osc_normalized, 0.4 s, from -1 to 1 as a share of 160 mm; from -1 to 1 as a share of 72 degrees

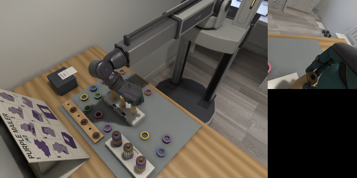R 719 -3 144, 0 0 -100, -54 84 0, 17, tips 15 32 121, 24 65 123, 6 63 123, -8 28 64, -17 31 57. Base. Camera 1087 303 805, -49 -41 -77, -62 78 -1

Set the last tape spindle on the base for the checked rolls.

[0.004, -0.002, -0.098, 0.000, 0.000, 0.000, 0.95, 0.000, 0.000, 0.000, 0.000, 0.000, 0.000, 0.000, 0.000, 0.000, 0.000, 0.000, 0.000, 0.000, 0.000, 0.000, 0.000, 0.000, 0.000]
